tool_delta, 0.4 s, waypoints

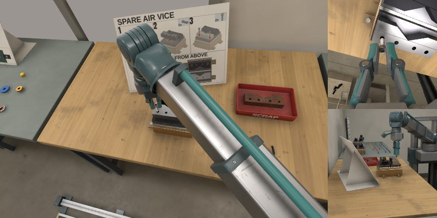R -88 481 323, 0 100 0, 99 1 15, 10. Base. Camera 638, -11 84 52, 99 12 0

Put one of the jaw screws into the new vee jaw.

R501500511500499500490 B500500500
